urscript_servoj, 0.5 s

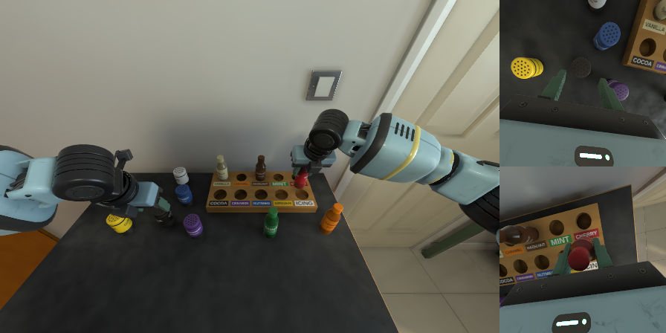R joints 105 37 -80 97 67 -86 60, 586 -176 963, 33 1 -94, 0 -100 -1, 37. L joints 110 63 -86 131 70 -84 69, 444 263 967, 34 1 -94, 0 -100 -1, 61. Torso joints 434. Base. Head 0 42. Camera 183 0 1351, 74 0 -67, 0 -100 0
servoj([1.8334, 0.6379, -1.3901, 1.6983, 1.1761, -1.4993, 1.0426]) # right
rq_move(169) # right
servoj([1.9131, 1.1051, -1.5080, 2.2943, 1.2259, -1.4699, 1.2020]) # left
rq_move(113) # left
set_torso([0.434])
set_base([0.000, 0.000, 0.0000])
set_head([0.0025, 0.7334])

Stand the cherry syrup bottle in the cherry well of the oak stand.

servoj([1.8328, 0.5541, -1.3783, 1.4598, 1.1710, -1.4480, 0.8939]) # right
rq_move(182) # right
servoj([1.9127, 1.1057, -1.5081, 2.2955, 1.2258, -1.4695, 1.2024]) # left
